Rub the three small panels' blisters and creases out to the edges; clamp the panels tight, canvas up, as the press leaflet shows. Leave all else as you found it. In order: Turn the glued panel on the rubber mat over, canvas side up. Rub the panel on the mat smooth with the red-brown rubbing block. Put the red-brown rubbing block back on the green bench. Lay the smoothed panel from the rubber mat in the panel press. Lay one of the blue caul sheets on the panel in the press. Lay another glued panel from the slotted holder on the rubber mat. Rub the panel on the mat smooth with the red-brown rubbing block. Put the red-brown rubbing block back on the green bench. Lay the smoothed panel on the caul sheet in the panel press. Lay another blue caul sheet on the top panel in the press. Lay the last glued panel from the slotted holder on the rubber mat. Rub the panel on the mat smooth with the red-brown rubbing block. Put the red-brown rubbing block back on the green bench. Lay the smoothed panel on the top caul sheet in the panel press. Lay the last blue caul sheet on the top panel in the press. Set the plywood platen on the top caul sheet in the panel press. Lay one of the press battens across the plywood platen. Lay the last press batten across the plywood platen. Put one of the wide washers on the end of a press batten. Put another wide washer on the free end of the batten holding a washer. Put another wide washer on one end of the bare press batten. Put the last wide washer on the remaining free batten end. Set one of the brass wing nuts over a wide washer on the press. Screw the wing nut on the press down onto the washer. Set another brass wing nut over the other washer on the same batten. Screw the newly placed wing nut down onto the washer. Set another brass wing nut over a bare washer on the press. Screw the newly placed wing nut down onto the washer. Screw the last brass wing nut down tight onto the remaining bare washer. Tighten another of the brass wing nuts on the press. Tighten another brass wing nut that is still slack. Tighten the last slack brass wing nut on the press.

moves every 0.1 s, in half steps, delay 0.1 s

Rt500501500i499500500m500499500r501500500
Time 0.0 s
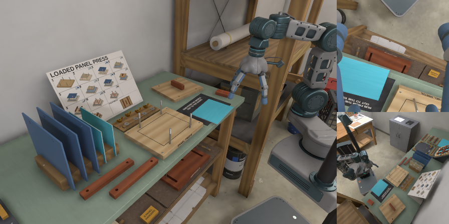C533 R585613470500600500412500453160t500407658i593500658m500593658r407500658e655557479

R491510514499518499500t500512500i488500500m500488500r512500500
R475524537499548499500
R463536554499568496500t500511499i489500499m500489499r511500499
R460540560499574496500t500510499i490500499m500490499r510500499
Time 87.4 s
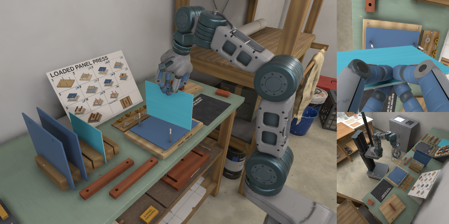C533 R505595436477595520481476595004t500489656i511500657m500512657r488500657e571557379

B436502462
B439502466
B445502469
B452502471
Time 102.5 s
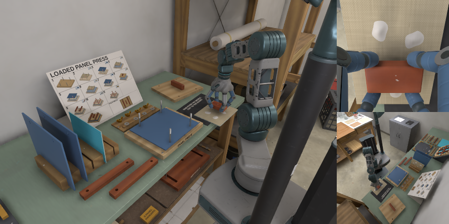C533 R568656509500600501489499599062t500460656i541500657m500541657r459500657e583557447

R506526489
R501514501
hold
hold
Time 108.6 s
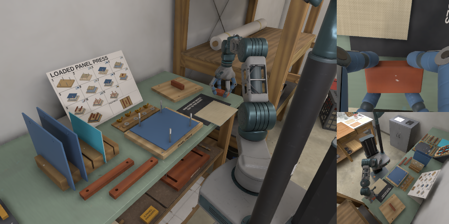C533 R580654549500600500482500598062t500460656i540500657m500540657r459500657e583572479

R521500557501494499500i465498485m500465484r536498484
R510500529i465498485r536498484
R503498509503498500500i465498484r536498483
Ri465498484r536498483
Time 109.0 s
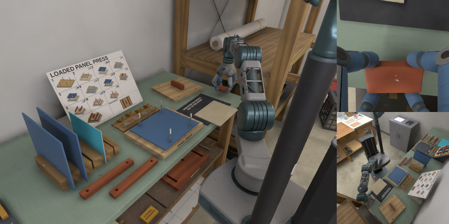C533 R584654560500600499477501597062t500460656i540500657m500540657r459500657e585583489

Ri465497485r536497484
R499502499i465497485r536497484
R501518499i465497485r536497484
R503536500t500516495i473498489m500473489r528498489
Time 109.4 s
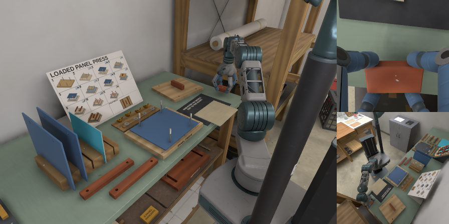C533 R584654560500600500477500597062t500460656i540500657m500540657r459500657e585582488

R503538500t500506498i490499497m500490497r510499497
R499526499501502499500t500499500i501500500m500501500r499500500
R499512499t500497500i503500500m500503500r497500500
Rt500495500i505500500m500505500r495500500
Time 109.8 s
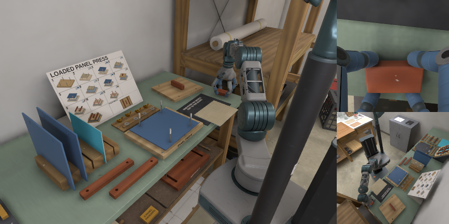C533 R585661560500600500478500598065t500458656i542500657m500542657r458500657e585583489

Rt500489500i510500500m500510500r489500500
Rt500489501i511500501m500511500r489500500
Rt500494501i507500501m500507500r493500500
Ri502500500m500502500r498500500
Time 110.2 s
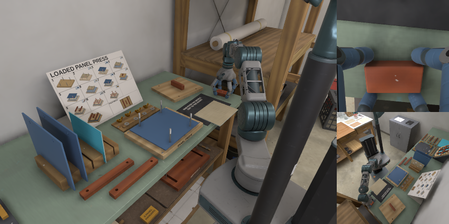C533 R585661560500600500478500598083t500448657i550500657m500550657r449500657e585583489

Rt500501500r501500500
Ri499500500
hold
R500490500t500512500i489500500m500489500r511500500
R499470501499498501500i488500500m500488500r512500500
R499454501t500512500i488500500m500488500r512500500
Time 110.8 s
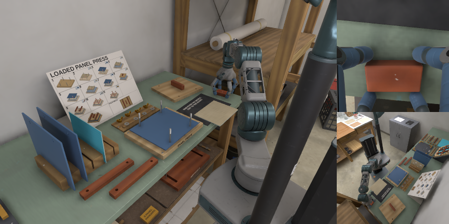C533 R584660560500600500478500598076t500453657i548500657m500548657r452500657e585583489

R500450500t500512500i488500500m500489500r512500500
R500462500t500512500i488500500m500489500r512500500
R500480500t500512500i488500500m500489500r512500500
Rt500505500i493500500m500489500r510500500
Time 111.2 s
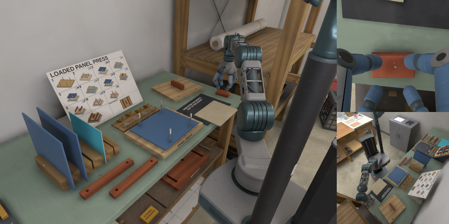C533 R584651560500600500477500597044t500470657i532500657m500533657r468500657e584582488

Rt500505500i495500500m500496500r505500500
Ri496500500m500496500r504500500
Rt500505499i493500498m500495498r506500498
Rt500503499i496500499m500496499r504500499 B496500502
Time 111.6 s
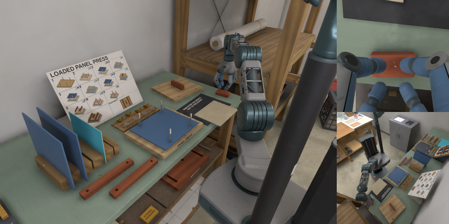C533 R584651560500600500477500597033t500475657i526500657m500527657r474500657e584582488

Rt500499500i500500501m500499500r500500501 B488500507
Rt500498501i502500501m500501501r498500501 B479500512
B472500517
B465499521
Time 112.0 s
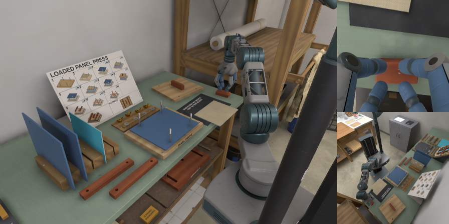C533 R584651555500600500475500597032t500474657i525500657m500525657r475500657e586582484

B457499525
B450499528
R501498499 B445499530
B441498534
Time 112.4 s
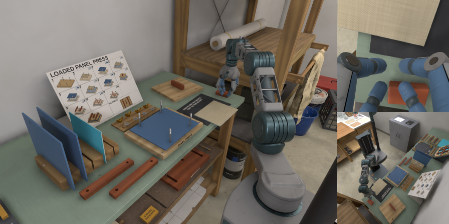C533 R584651537500600500466500594033t500474658i526500657m500526657r475500658e592582465

B437498536
B434498537
B431497538
B430497540
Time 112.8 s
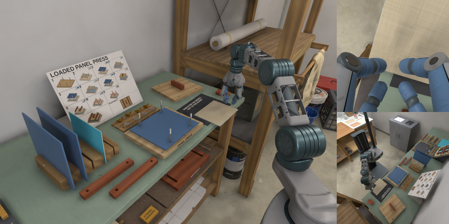C533 R585651516500600500457500590033t500474658i526500657m500526657r475500658e599582449

B431497538
B433498536
B434498536
B437498535
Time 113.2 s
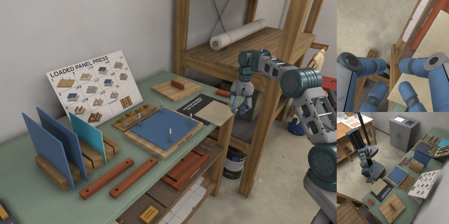C533 R590651490500600500445500584033t500474658i526500657m500526657r475500658e615582422

B442498534
B447498530
B452498526
B459499522
